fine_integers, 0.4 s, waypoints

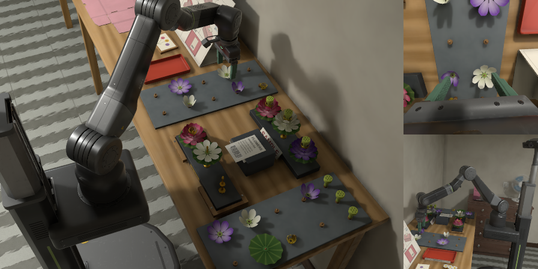R 611 350 898, 0 -1 -100, -12 99 -1, 89. Base. Camera 65 -868 2060, 23 61 -76, 94 -34 0
61132,34985,89843,-1951,31353,-109,8933,0,0,0

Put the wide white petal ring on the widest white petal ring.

63796,39341,87462,-2632,31280,0,8933,7,18,-1
